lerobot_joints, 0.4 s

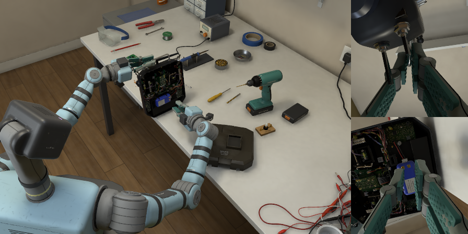R joints 42 24 71 71 -59 -126, 641 -237 82, 78 58 -26, -32 1 -95, 15. L joints 77 -17 32 56 -40 -64, 690 -112 249, 65 -76 -5, 75 64 17, 6. Torso joints 123. Camera -433 -416 1043, 72 13 -68, 18 -98 0
{"right_j1.pos": 42.4, "right_j2.pos": 23.6, "right_j3.pos": 71.3, "right_j4.pos": 71.4, "right_j5.pos": -59.2, "right_j6.pos": -126.0, "right_grip.pos": 12, "left_j1.pos": 76.6, "left_j2.pos": -17.2, "left_j3.pos": 32.3, "left_j4.pos": 55.9, "left_j5.pos": -40.2, "left_j6.pos": -64.5, "left_grip.pos": 5, "t1.pos": 123.1}

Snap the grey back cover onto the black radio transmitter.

{"right_j1.pos": 46.0, "right_j2.pos": 26.6, "right_j3.pos": 76.3, "right_j4.pos": 52.2, "right_j5.pos": -68.2, "right_j6.pos": -90.0, "right_grip.pos": 12, "left_j1.pos": 79.3, "left_j2.pos": -16.8, "left_j3.pos": 24.4, "left_j4.pos": 60.5, "left_j5.pos": -38.6, "left_j6.pos": -68.9, "left_grip.pos": 0, "t1.pos": 122.6}
